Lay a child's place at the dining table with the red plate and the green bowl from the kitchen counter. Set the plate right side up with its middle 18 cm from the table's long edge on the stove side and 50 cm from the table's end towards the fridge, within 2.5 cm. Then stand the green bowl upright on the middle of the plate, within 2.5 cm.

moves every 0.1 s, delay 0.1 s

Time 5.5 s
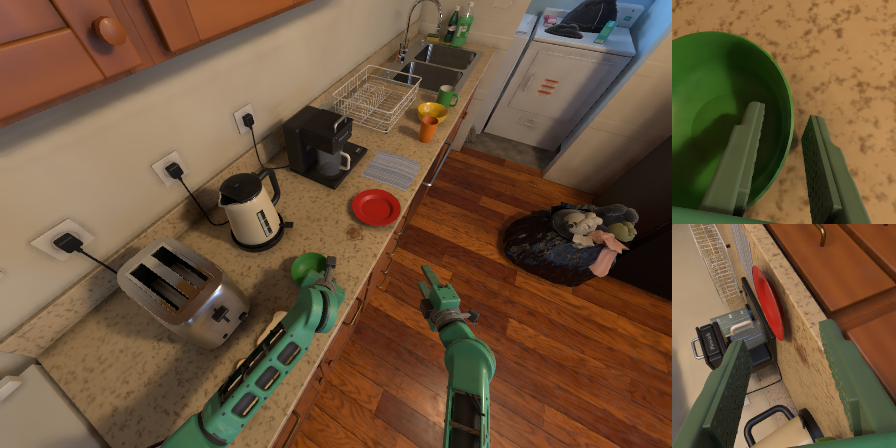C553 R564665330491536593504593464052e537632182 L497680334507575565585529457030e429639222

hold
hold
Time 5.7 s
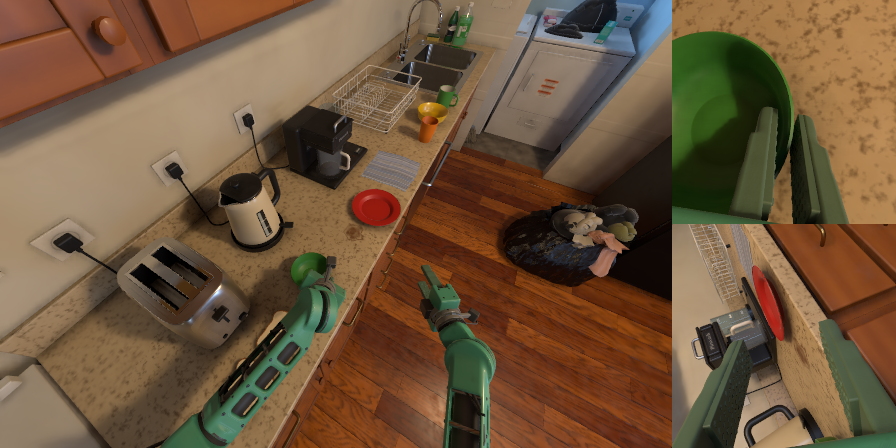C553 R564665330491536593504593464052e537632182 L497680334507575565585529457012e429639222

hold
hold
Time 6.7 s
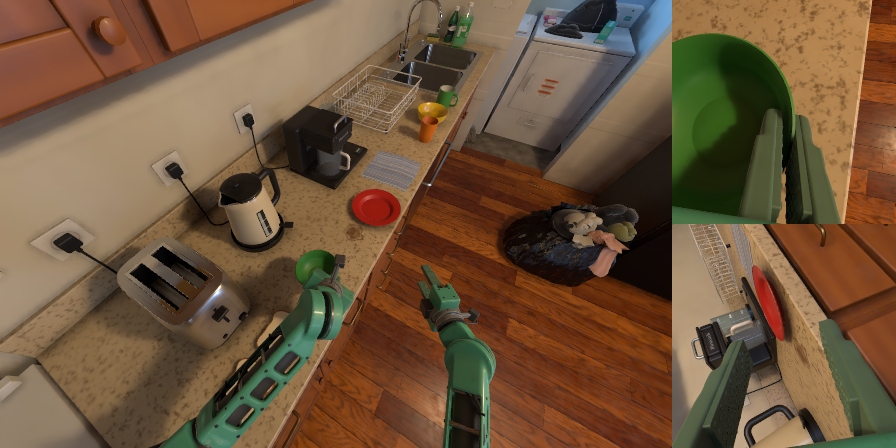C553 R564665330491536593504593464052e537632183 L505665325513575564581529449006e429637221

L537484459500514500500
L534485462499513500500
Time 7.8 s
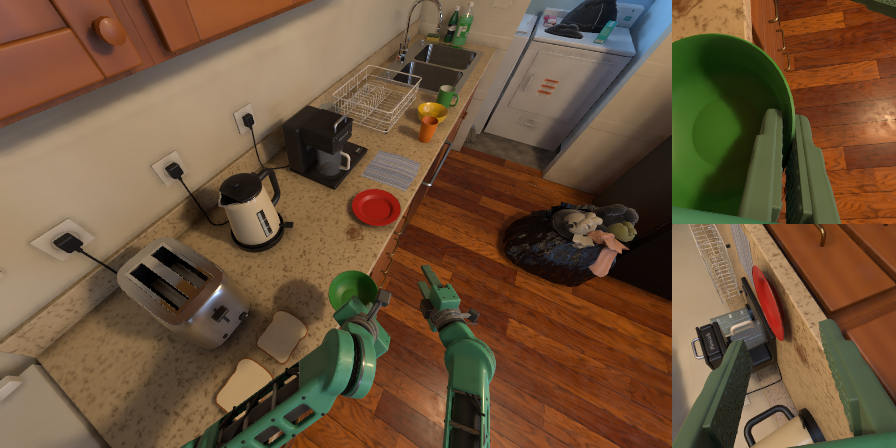C553 R564665330491536593504593464052e537632182 L525656302529576559565529430006e429637220

B524506520
B539511532
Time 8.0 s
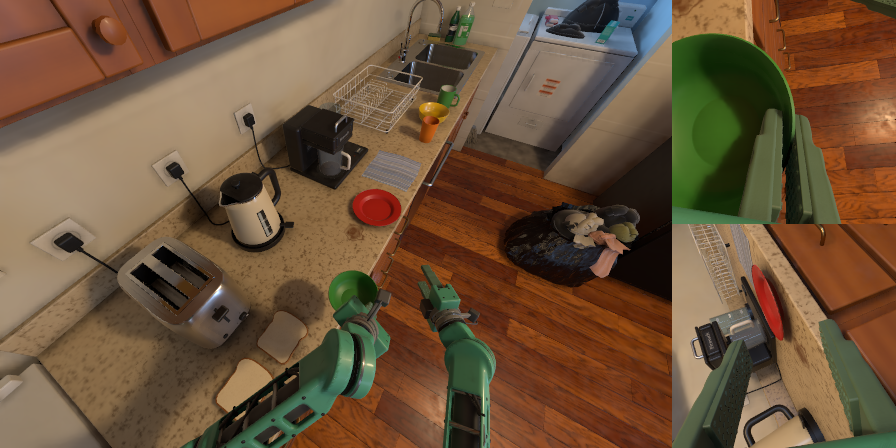C553 R564665329491536593504593464052e537632183 L525656302529576558565529430006e429636221

B549514540
B552515543
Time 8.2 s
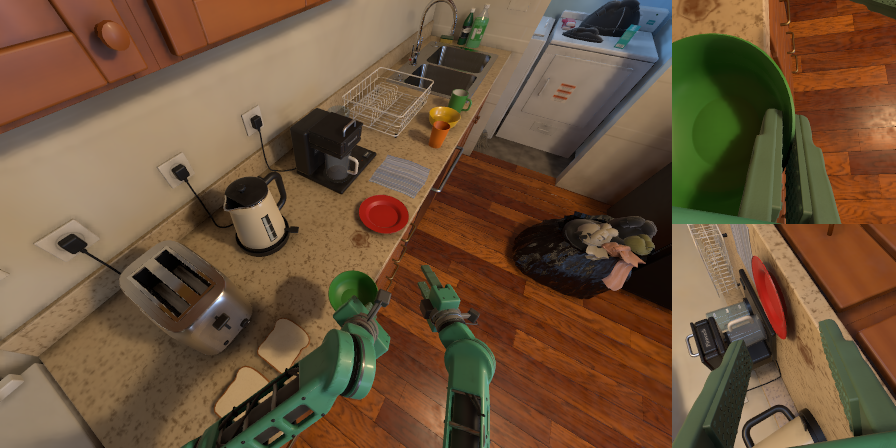C553 R564665329491536593504593465052e537632183 L525656302529576559565529430006e428636220

B548513540
B537510531
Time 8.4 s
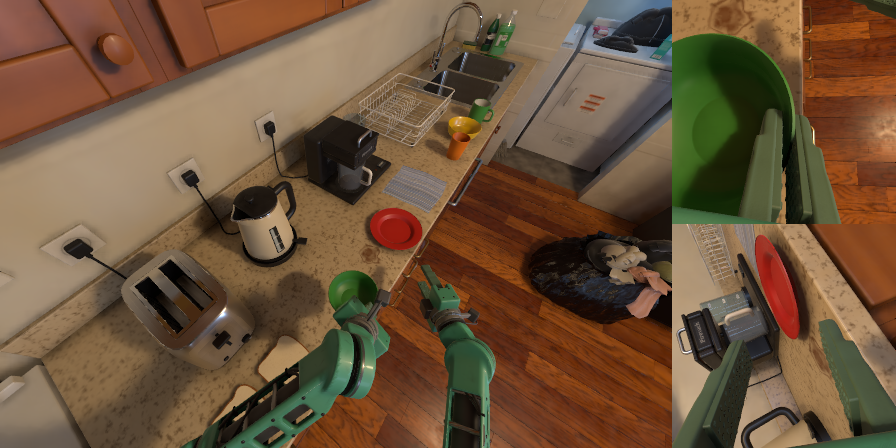C553 R564665330491536593504593465052e537632182 L525656302529576559565529430006e428637220

B523506520
hold
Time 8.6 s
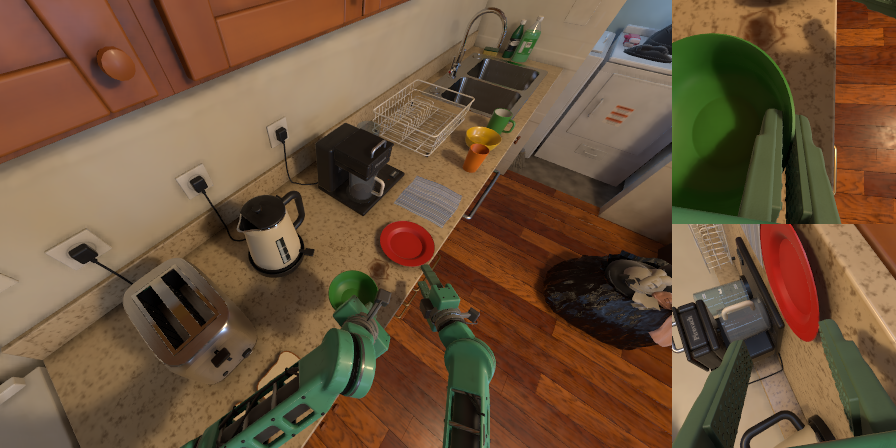C553 R564665330491536593504593465052e538632185 L525656303529576559565529430006e429637221

hold
hold
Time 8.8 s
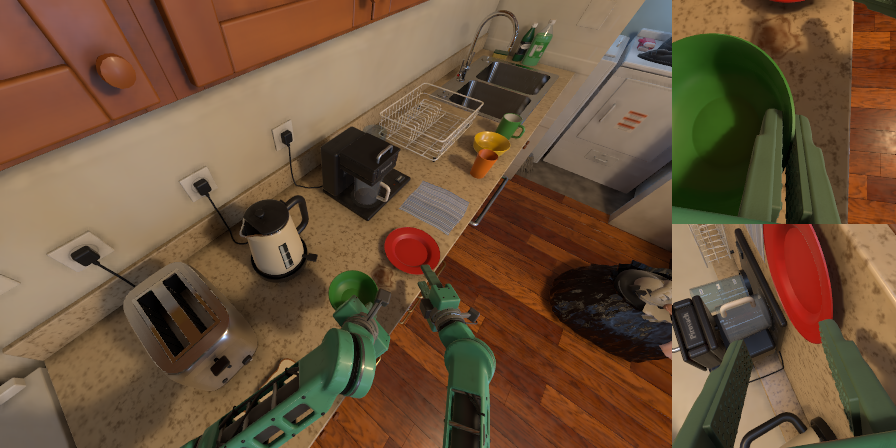C553 R564665330491536593504593465052e537632182 L525656303529576559565529430006e429637220

hold
hold
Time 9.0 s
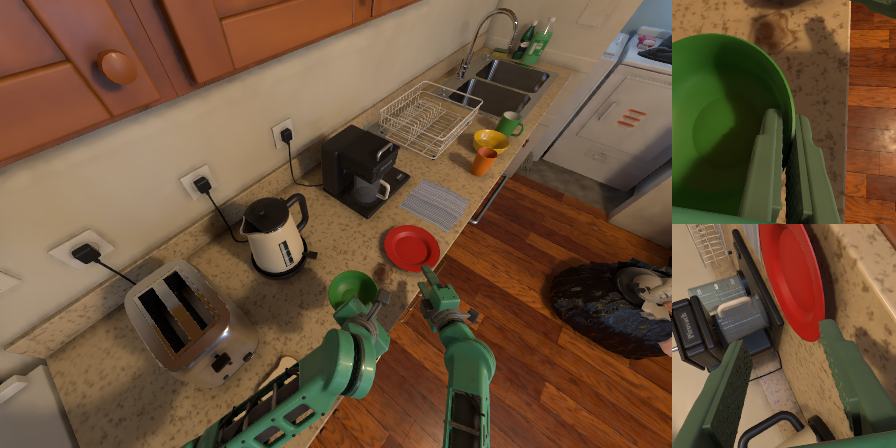C553 R564665329491536593504593464052e537632183 L525656302529576558565529430006e429636220

hold
hold
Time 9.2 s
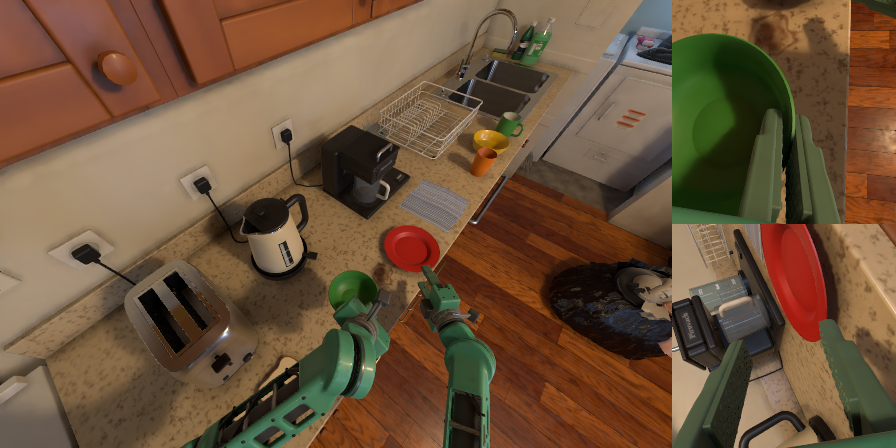C553 R564665330491536593504593464052e537632182 L525656302529576559565529430006e428637220

R503509508
R506518517
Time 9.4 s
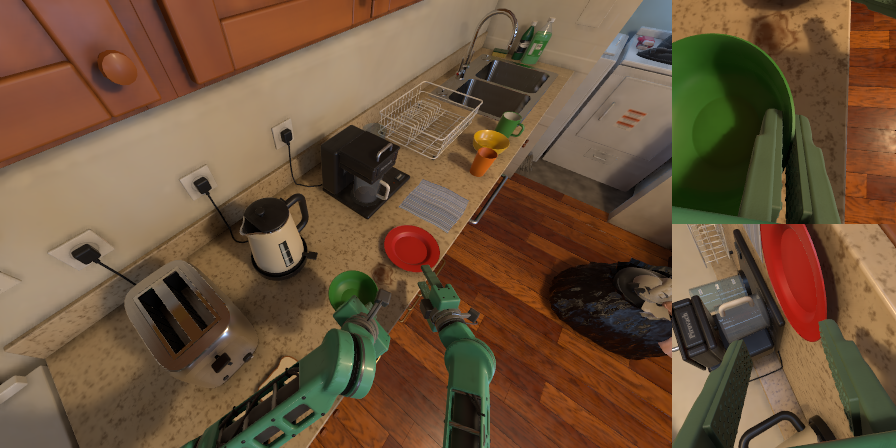C553 R564665330491536593504593465052e537632183 L525656302529576559565529430006e429637220

R507522523
R506520524500501500500
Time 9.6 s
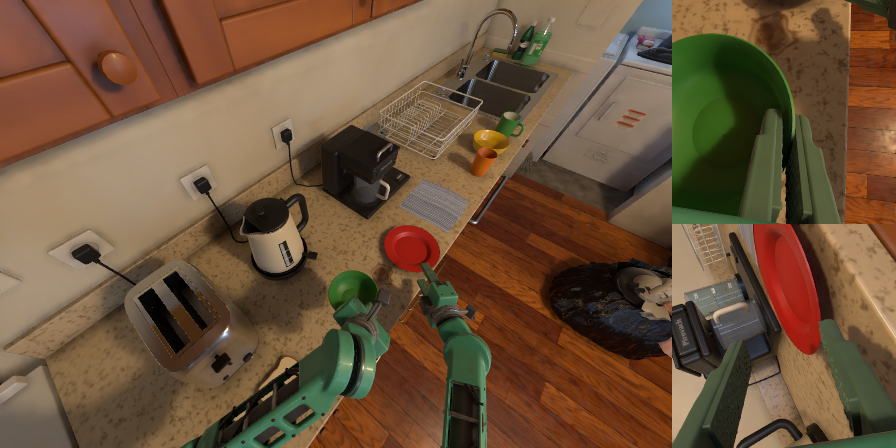C553 R565670334491536593504593465052e538631186 L525656302529576559565529430006e428637220

R503516522
R501510519
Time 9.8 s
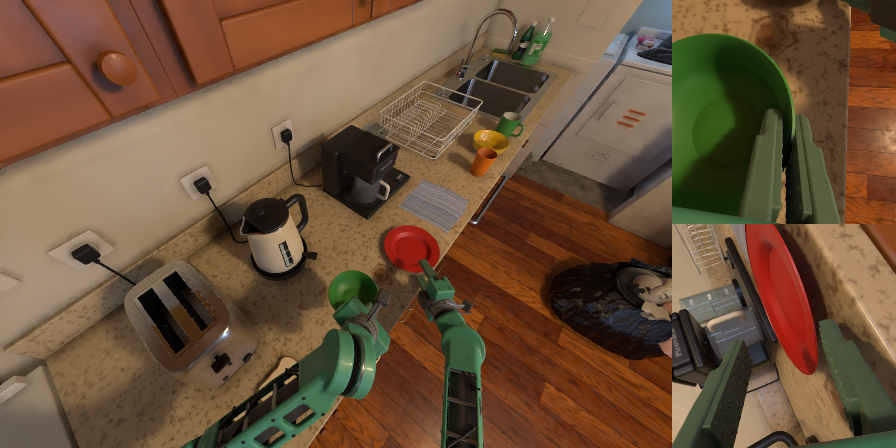C553 R566673338491536593503593465052e540630192 L525656302529576559565529430006e428637220

R500504515
R500502512
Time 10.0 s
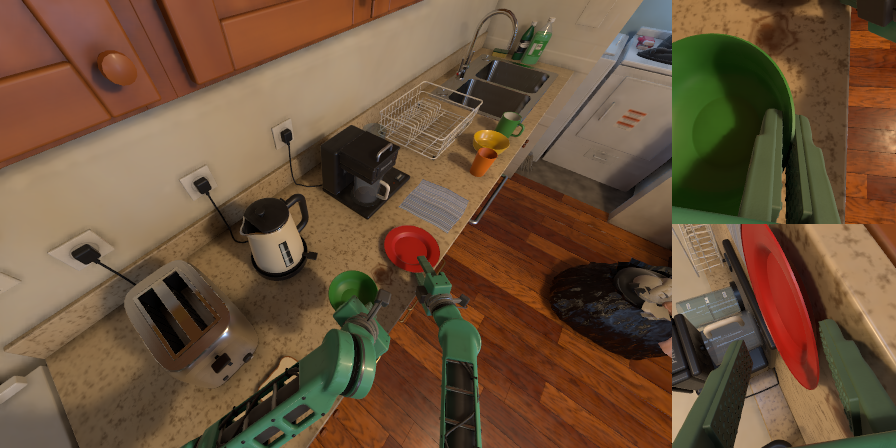C553 R566675343491535593503593465052e542628197 L525656302529576559565529430006e429637220

R499501507
hold
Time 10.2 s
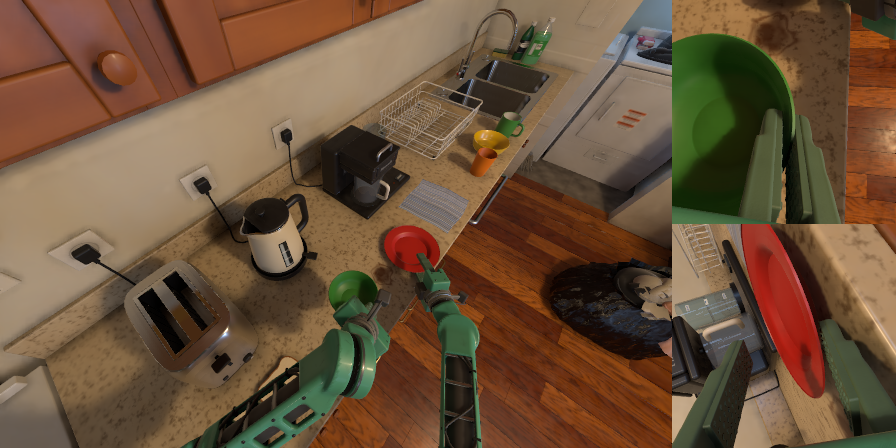C553 R566676346491536593503593465052e542626200 L525656302529576559565529430006e429637220

hold
hold
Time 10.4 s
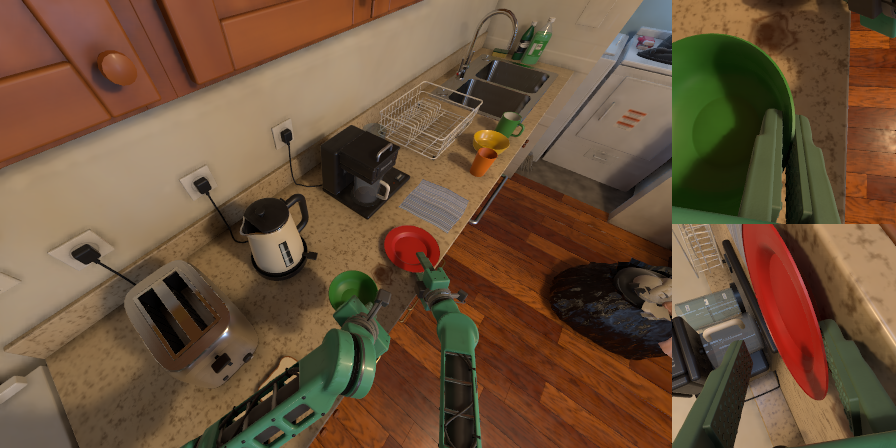C553 R566676346491536593503593464052e543626201 L525656302529576559565529430006e429637220

R501500500500500500460
R501500500500500500460
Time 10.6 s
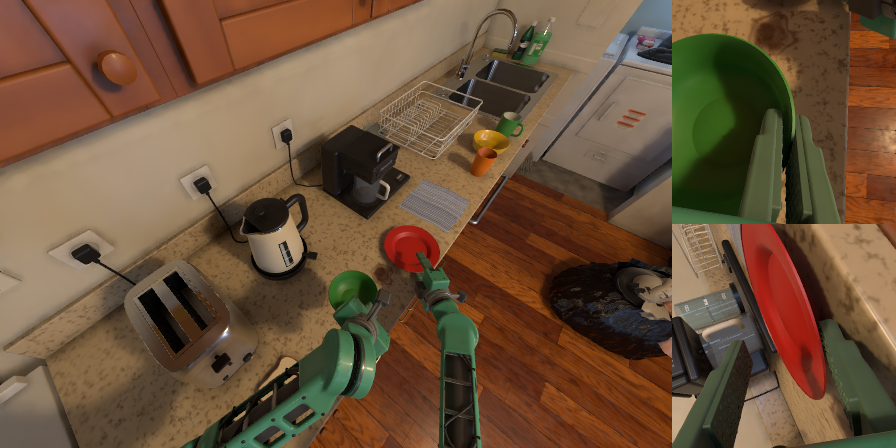C553 R566676346491536593503593464052e543626201 L525656302529576559565529430006e429637220

R500500500500500500460
hold
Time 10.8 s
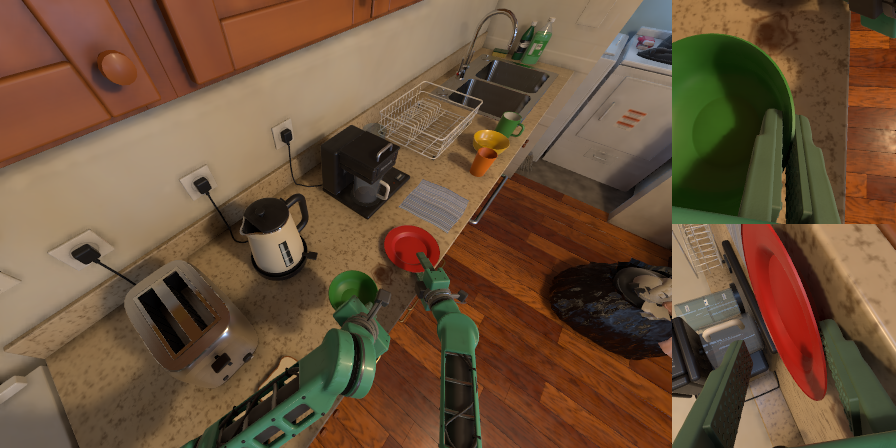C553 R566676346491536593503593464050e543626201 L525656302529576559565529430006e429637220

R500500500500500500460
R500500500500500500462
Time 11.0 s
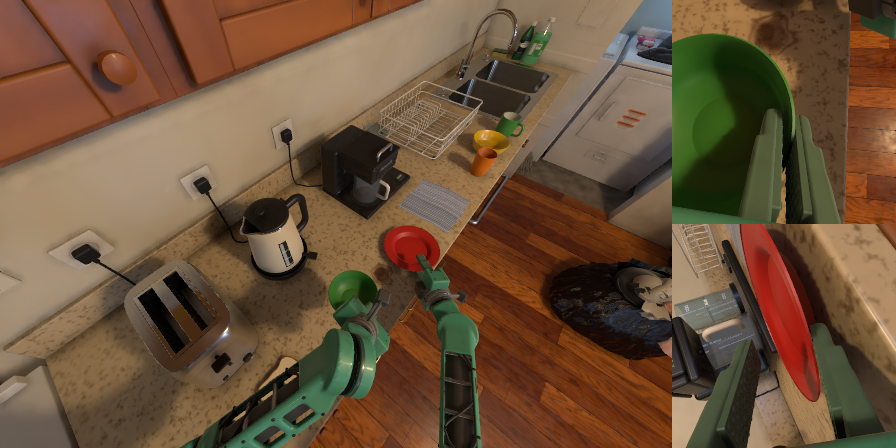C553 R566676346491536593503593464034e543626201 L525656302529576559565529430006e429637220

hold
hold
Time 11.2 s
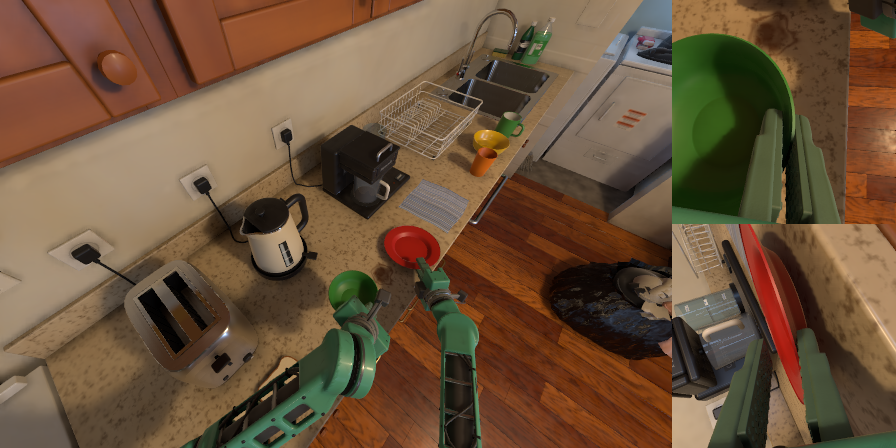C553 R566676346491536593503593464016e543626201 L525656302529576559565529430006e429637220

hold
hold
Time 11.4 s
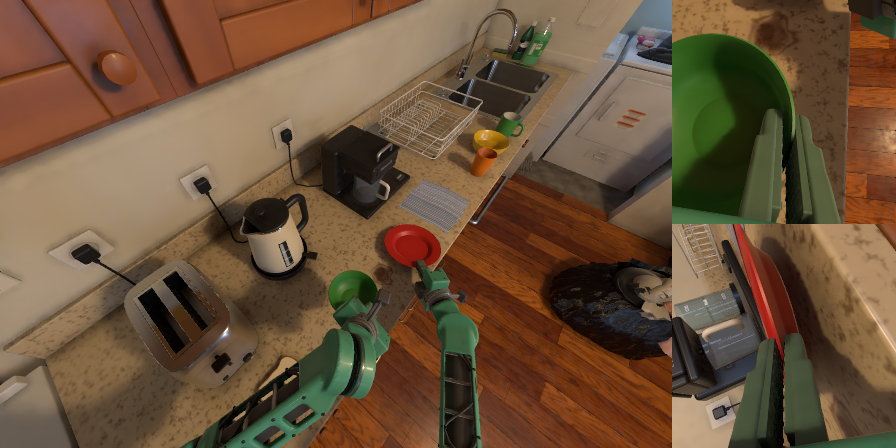C553 R566676346491536593503593464004e543626201 L525656302529576559565529430006e429637220

hold
hold
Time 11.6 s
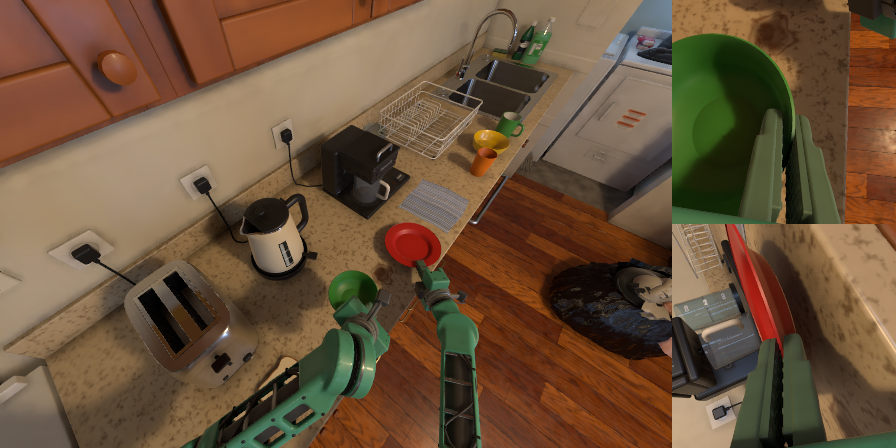C553 R566676346491536593503593464003e543626201 L525656302529576559565529430006e429637220

R500497500
R501487500
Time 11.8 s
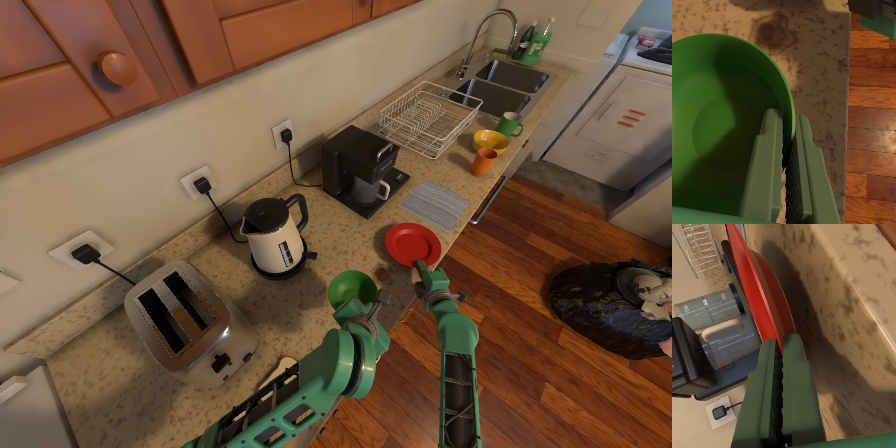C553 R566676346491536593503593464003e543626201 L525656302529576559565529430006e429637220

R501475498
R504468489
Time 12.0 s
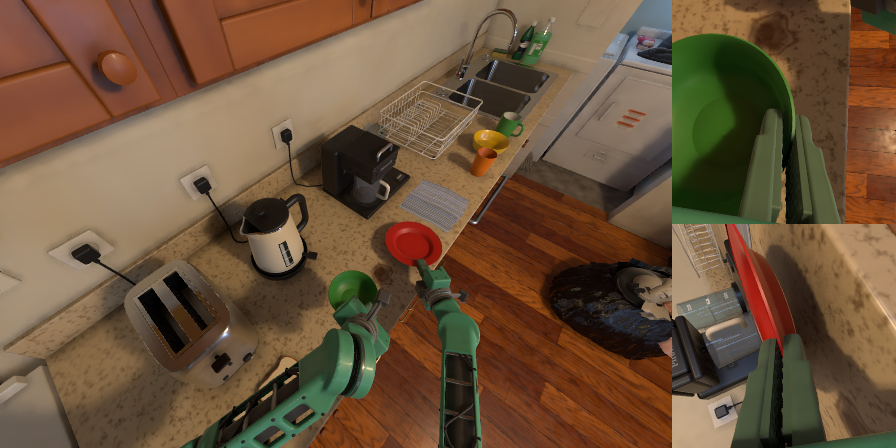C553 R566672346491536593503593464003e542626200 L525656302529576558565529430006e429637220

R507469478
R511476467
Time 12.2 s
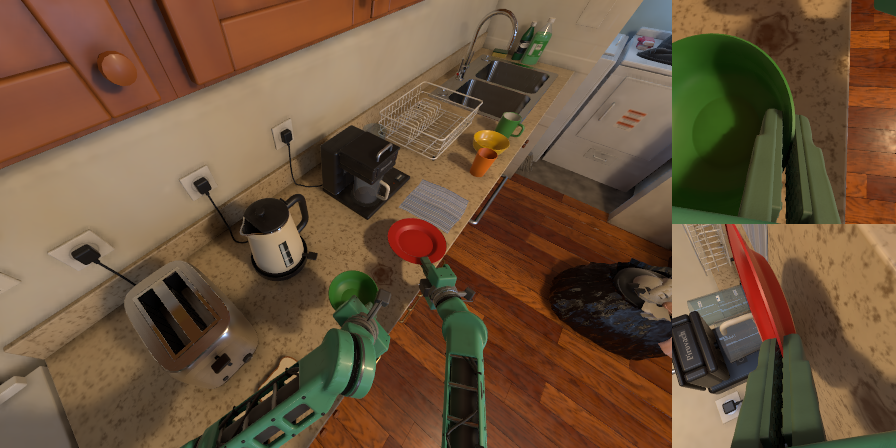C553 R567667344492536593503593464003e542626197 L525656302529576559565529430006e429637220

R513483462
R513488460
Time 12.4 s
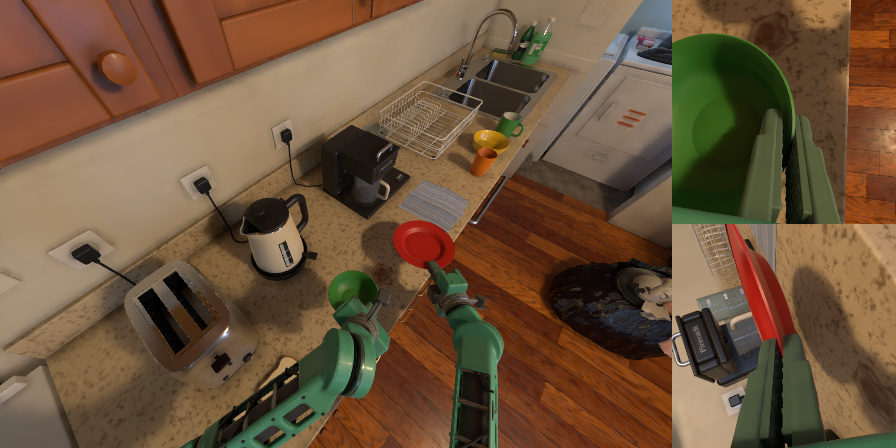C553 R570661335492536593503593464003e541628191 L525656302529576558565529430006e429637220

R513489461
R512490465
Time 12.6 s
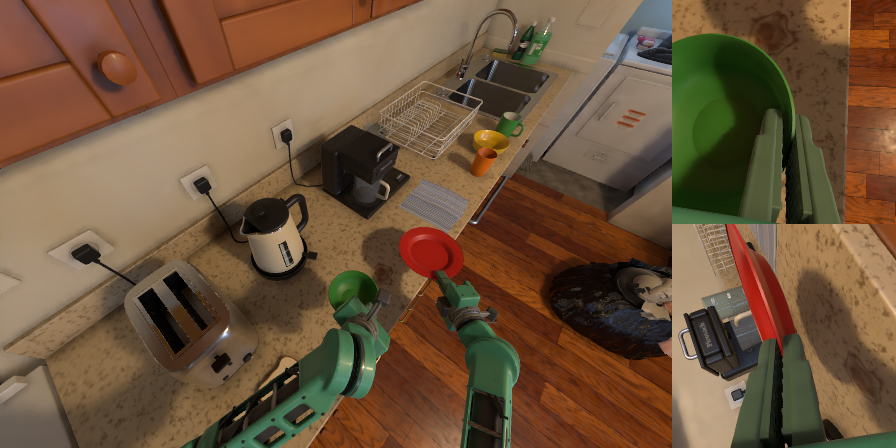C553 R573658327492536593503593464003e539630184 L525656302529576558565529430006e429637220

R510492471
R505495484
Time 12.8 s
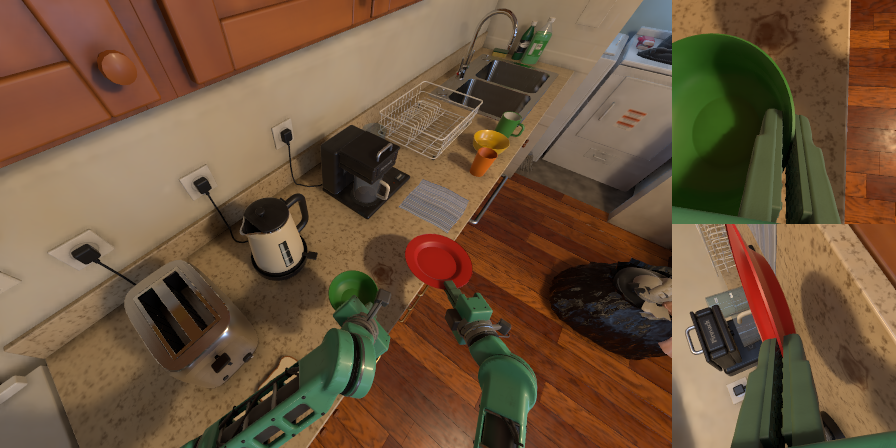C553 R575656319492536593503593464003e538632178 L525656302529576558565529430006e429637220

hold
hold
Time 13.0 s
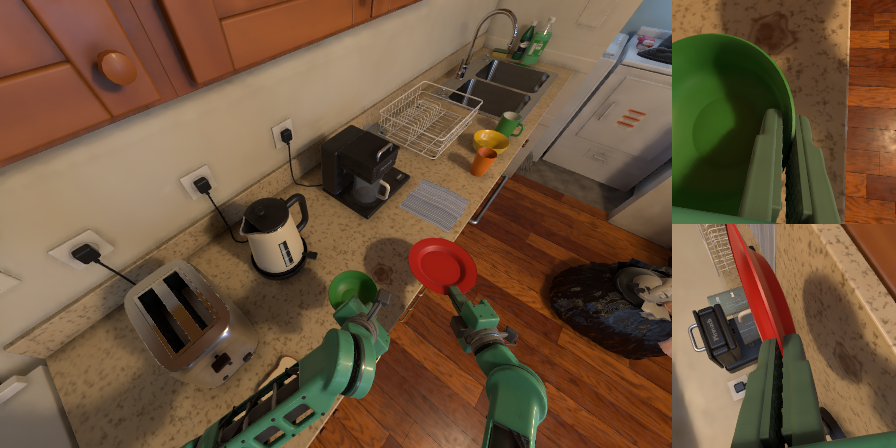C553 R576656317491536593503593464003e537632175 L525656302529576558565529430006e429637220

hold
hold
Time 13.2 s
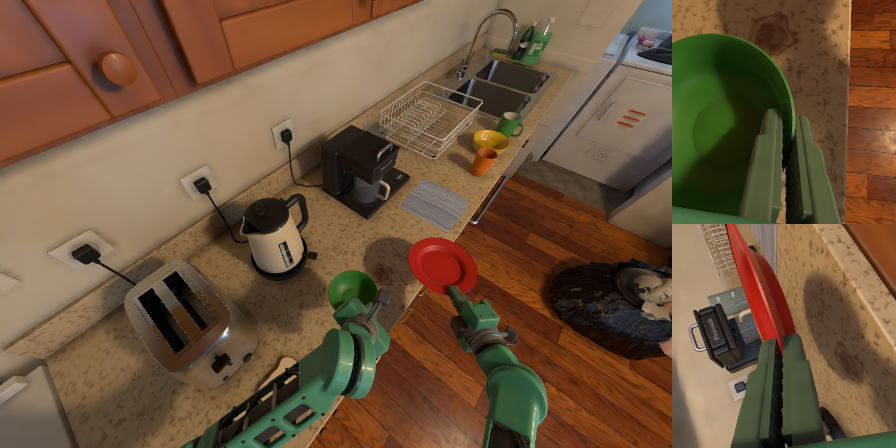C553 R576656317491536593503593464003e537632174 L525656302529576559565529430006e429637220

B499498497
B497494493
B496488488
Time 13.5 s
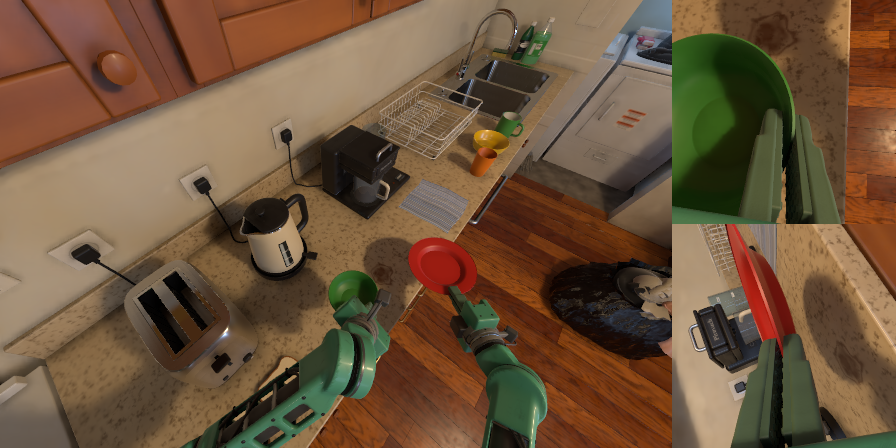C553 R576656317491536593503593464003e537632174 L525656302529576559565529430006e429637220

B495483483
B493479478
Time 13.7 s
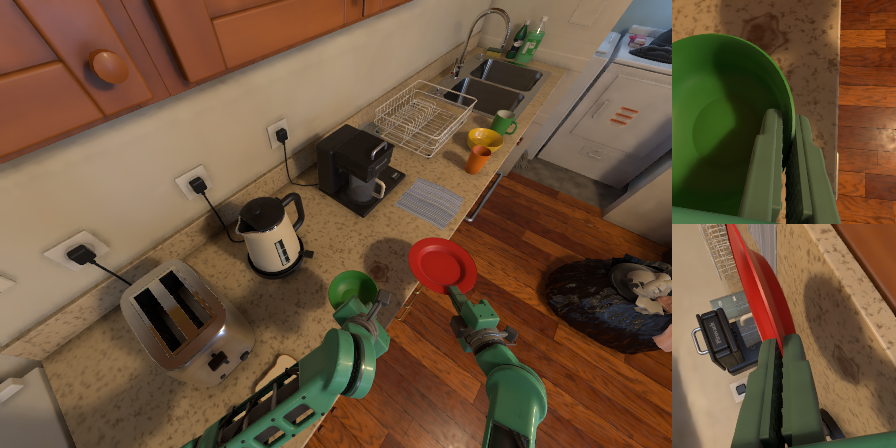C553 R576656317491536593503593464003e537632173 L525656302529576559565529430006e429637220

B491475473
B489471468
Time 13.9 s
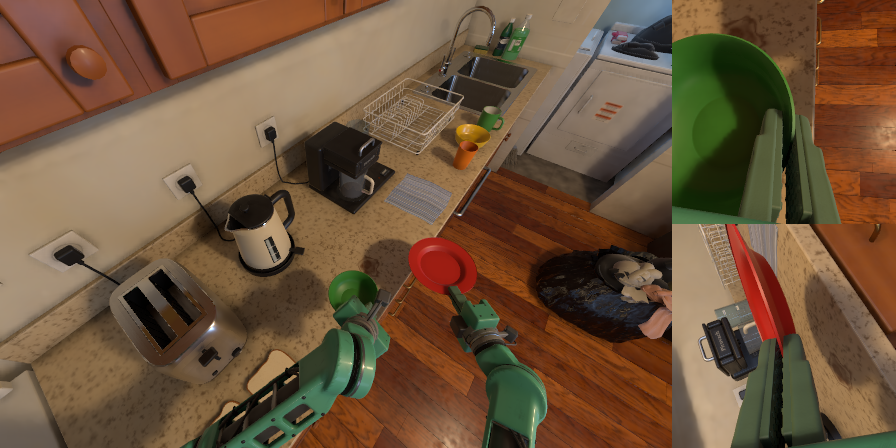C553 R576656317491536593503593464003e537632174 L525656303529576559565529430006e429637220

B488466464
B487462459
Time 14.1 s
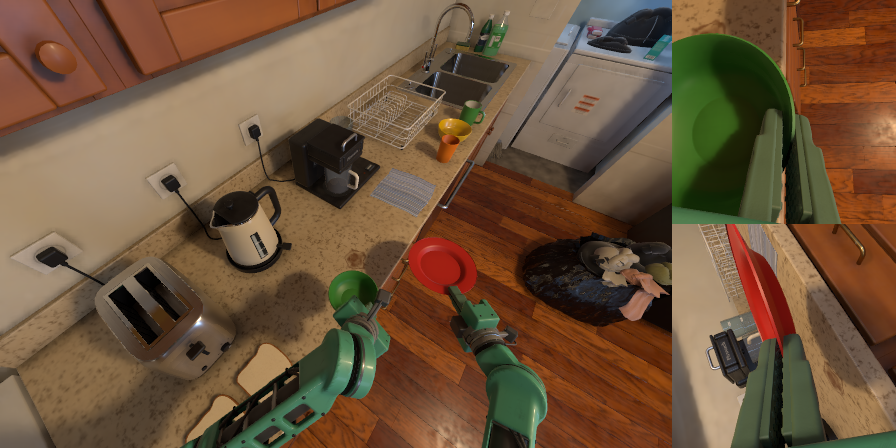C553 R576656317491536593503593464003e537632174 L525656302529576559565529430006e429637220

B485458455
B483454451
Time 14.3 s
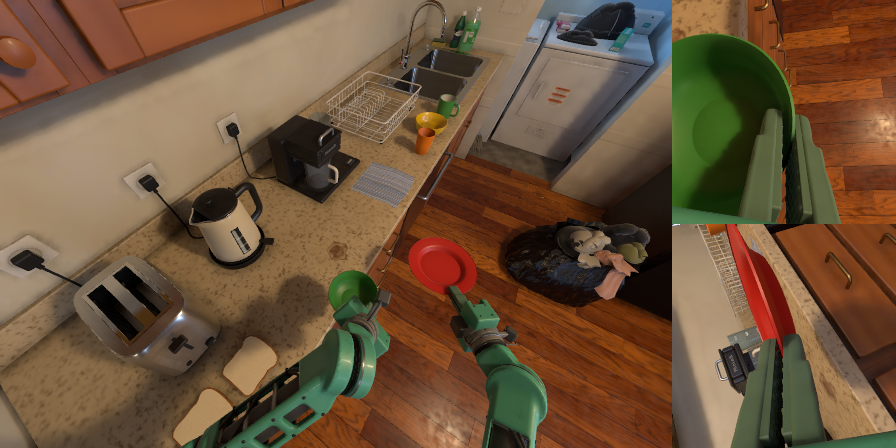C553 R576656317491536593503593464003e538632172 L525656302529576559565529430006e431637219

B481450447
B480448443
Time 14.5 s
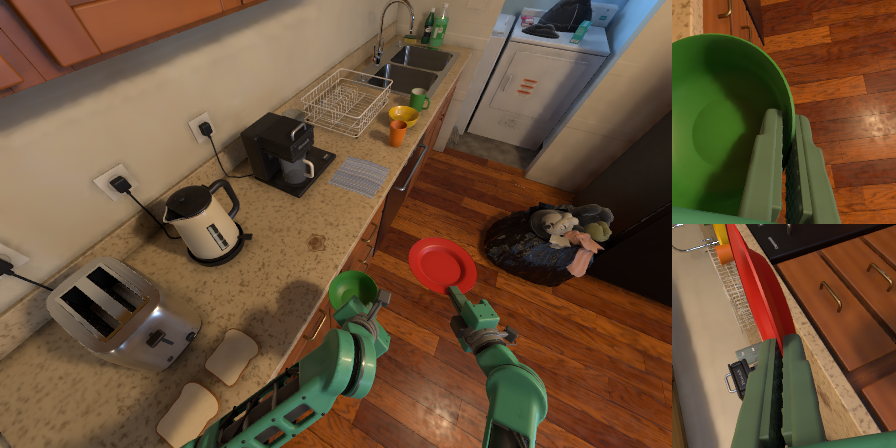C553 R576656317491536593503593464003e537632174 L525656303529576559565529430006e429637220

B479445440
B478441437
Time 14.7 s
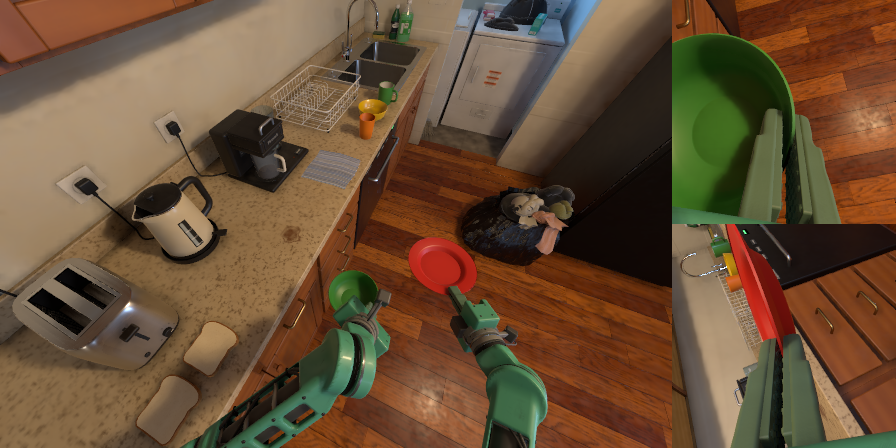C553 R576656317491536593503593464003e537632174 L525656302529576559565529430006e429637220

B477439434
B475437431
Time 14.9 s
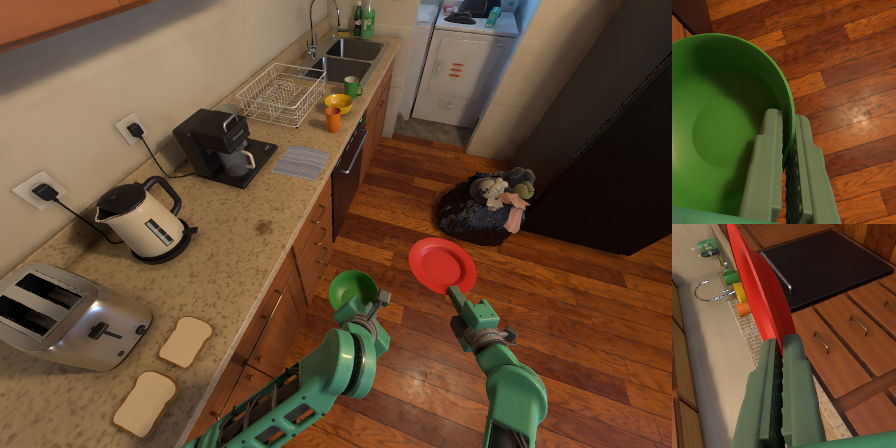C553 R576656317491536593503593464003e537632174 L525656302529576559565529430006e429637220

B474435429
B474433428
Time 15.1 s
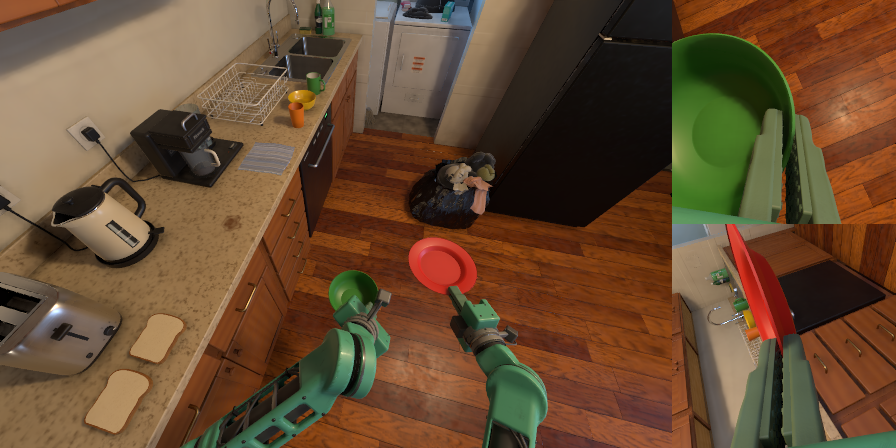C553 R576656317491536593503593464003e537632174 L525656303529576559565529430006e429637220

B473431426
B473431424
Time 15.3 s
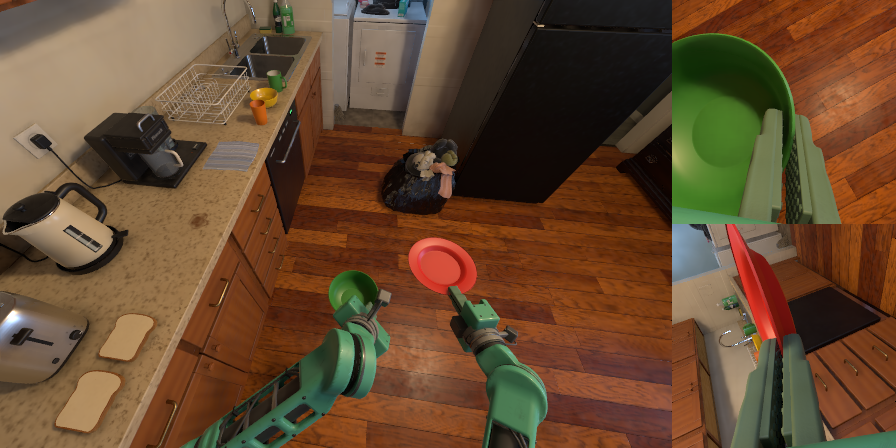C553 R576656317491536593503593464003e537632174 L525656302529576559565529430006e429637220

B472430423
B471429422
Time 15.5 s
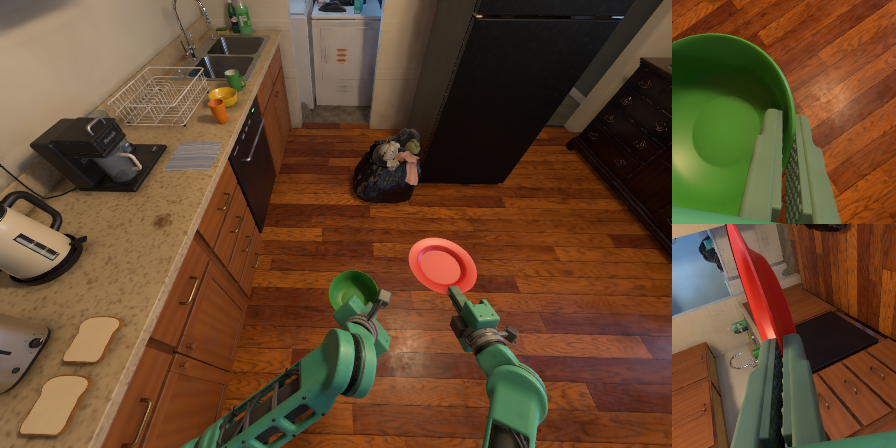C553 R576656317491536593503593464003e537632175 L525656302529576559565529430006e429637220

B472429423
B472429422
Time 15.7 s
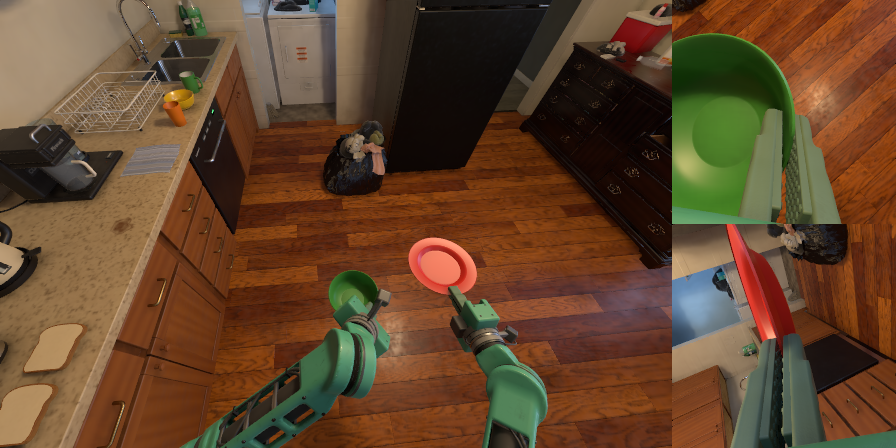C553 R576656317491536593503593464003e537632175 L525656302529576559565529430006e429637220

B472429423
B472429424
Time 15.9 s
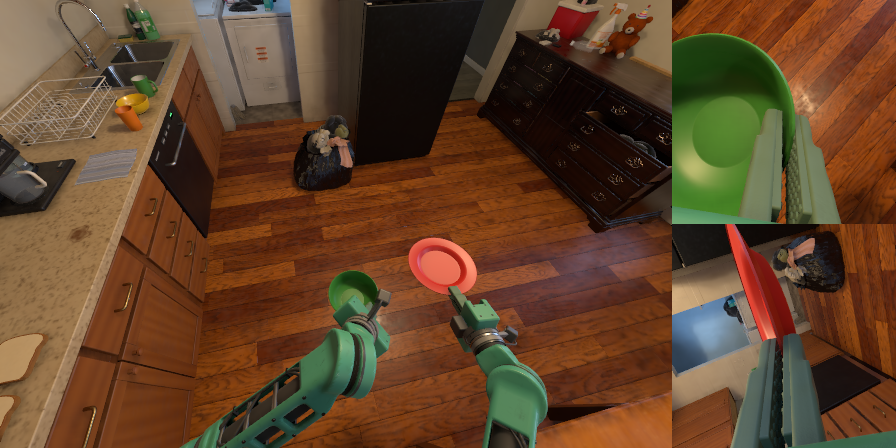C553 R576656317491536593503593464003e537632175 L525656302529576559565529430006e429637220

B473431426
B473432426
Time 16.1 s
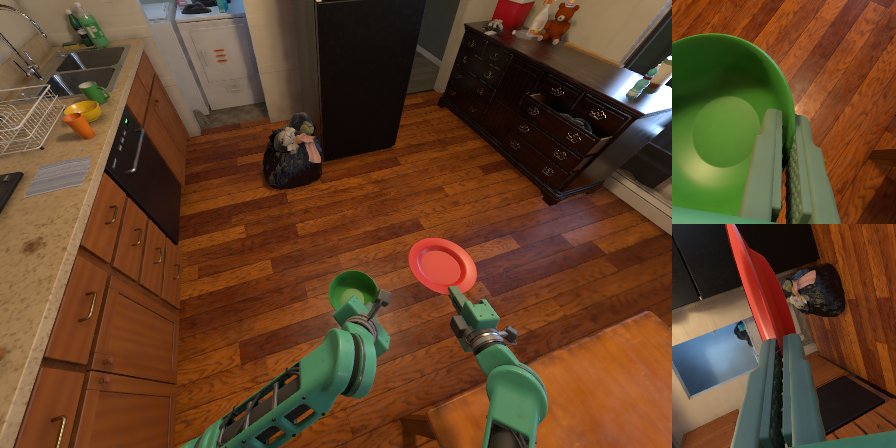C553 R576656317491536593503593464003e539632170 L525656302529576559565529430006e432637219

B474434427
B475436430
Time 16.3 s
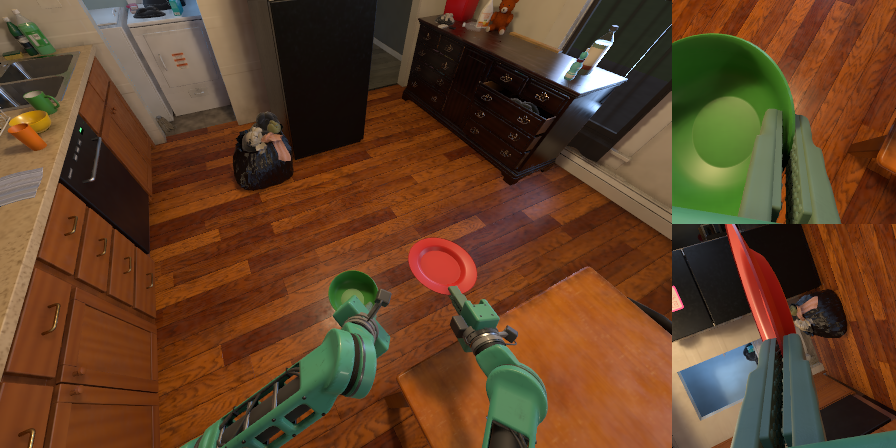C553 R576656317491536593503593464003e537632174 L525656303529576559565529430006e429637220

B475437432
B476439435
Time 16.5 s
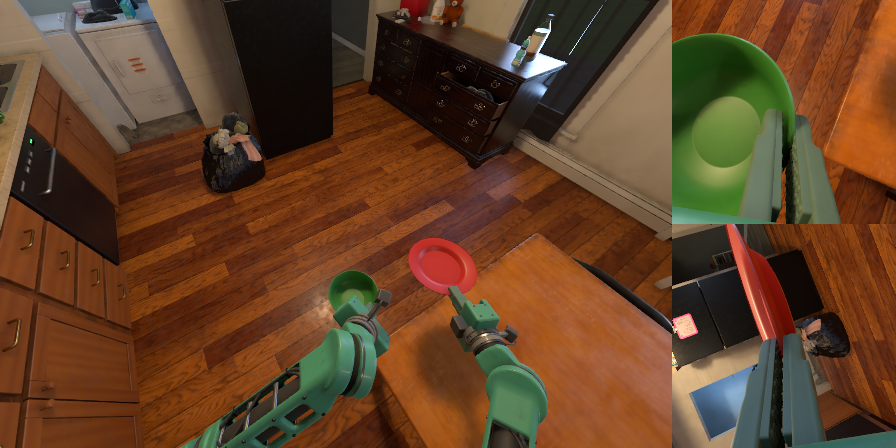C553 R576656317491536593503593464003e537632174 L525656302529576559565529430006e429637220

B478442437
B479445440
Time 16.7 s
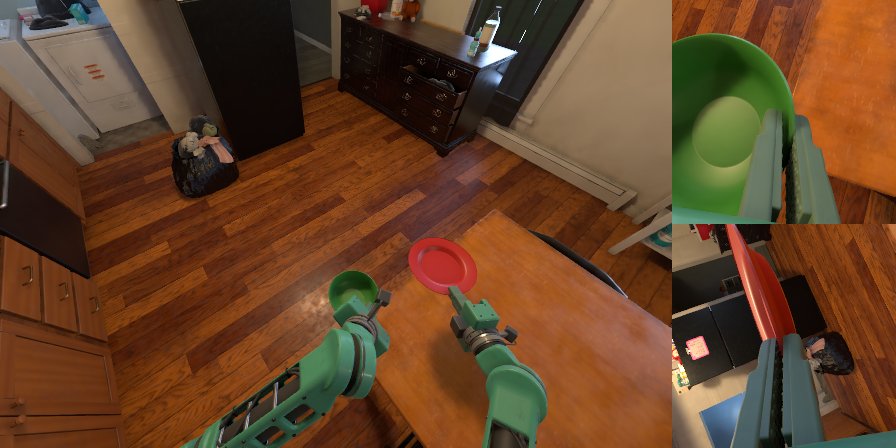C553 R576656317491536593503593464003e537632175 L525656302529576559565529430006e429637220

B481448444
B482452448
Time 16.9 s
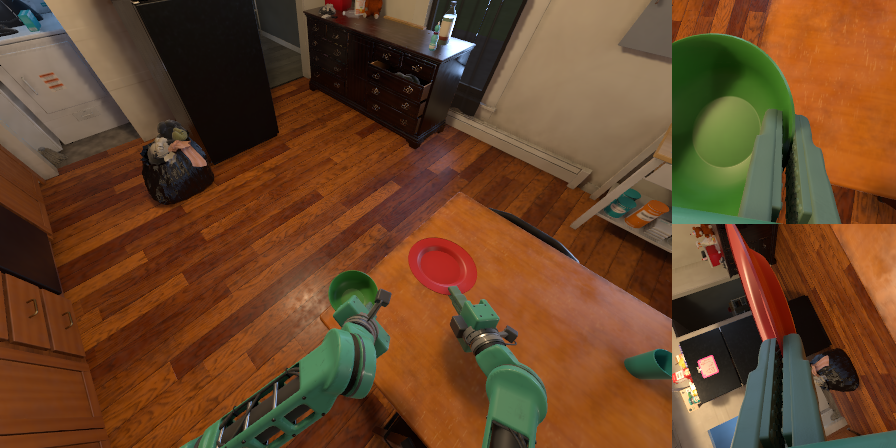C553 R576656317491536593503593464003e537632175 L525656302529576559565529430006e429637220

B484456452
B485459455
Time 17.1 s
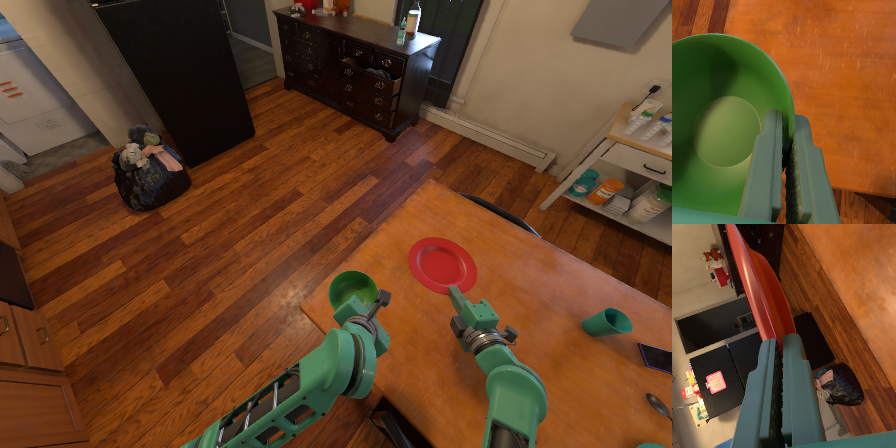C553 R576656317491536593503593464003e537632175 L525656302529576559565529430006e428637220

B487462459
R500500500 B488466464
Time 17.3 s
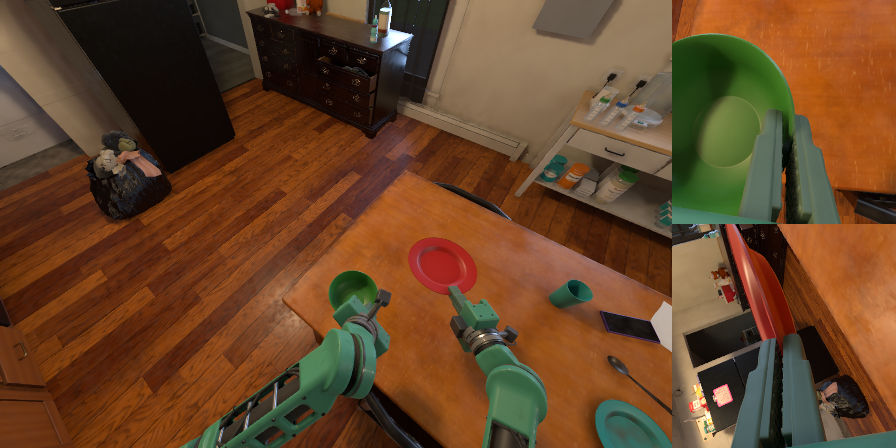C553 R576656317491536593503593464003e537632175 L525656302529576559565529430006e429637220

B490471469
B491476474
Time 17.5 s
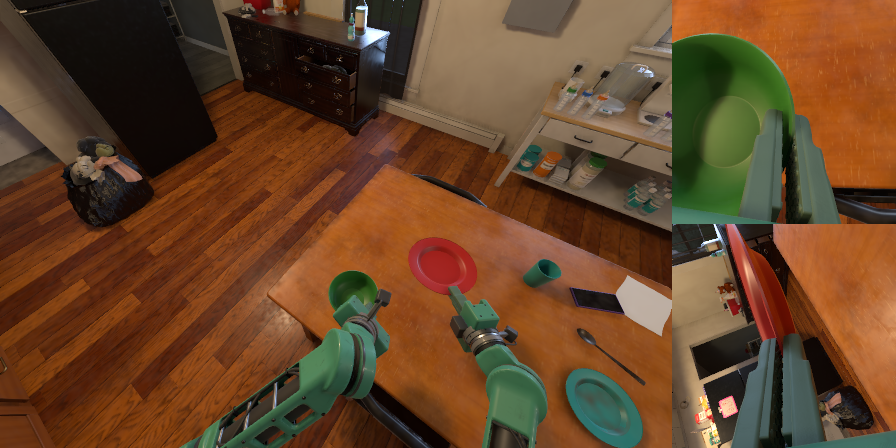C553 R576656317491536593503593464003e537632175 L525656302529576559565529430006e428637220

B493480479
B495485484
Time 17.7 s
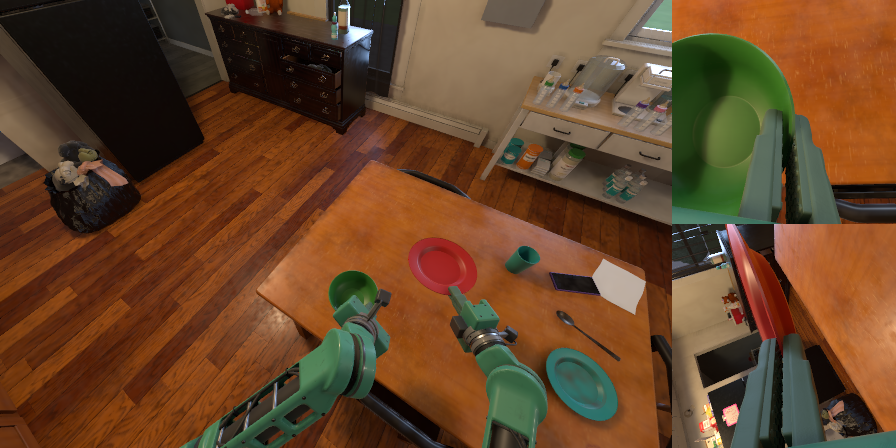C553 R576656317491536593503593464003e537632175 L525656302529576559565529430006e429637220

B497489489
B498494494
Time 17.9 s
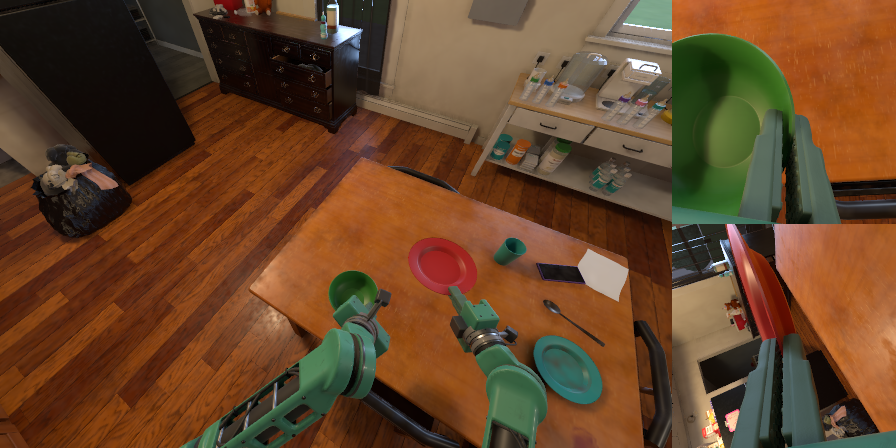C553 R576656317491536593503593464003e537632175 L525656302529576559565529430006e428637220

hold
hold
